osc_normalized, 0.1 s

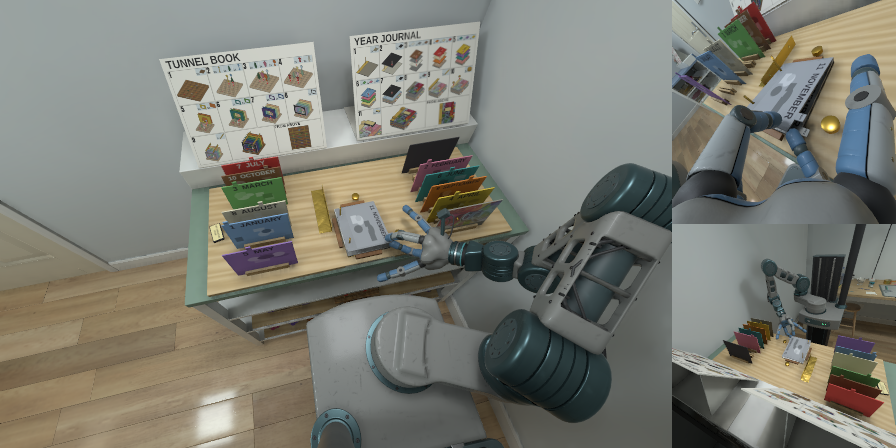R 338 -71 61, 56 71 -43, -11 -46 -88, 15, tips 0 -17 157, 110 0 149, 0 17 158, -110 0 149. Base. Head -10 58. Camera 7 151 738, 52 -9 -85, -17 -99 0

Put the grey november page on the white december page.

[-0.017, -0.022, 0.015, -0.047, 0.032, -0.001, 0.80, 0.000, 0.000, 0.000, 0.011, 0.000, -0.009, 0.000, 0.000, 0.000, -0.009, 0.000, -0.008, 0.000, 0.000, 0.000, 0.000, 0.000]
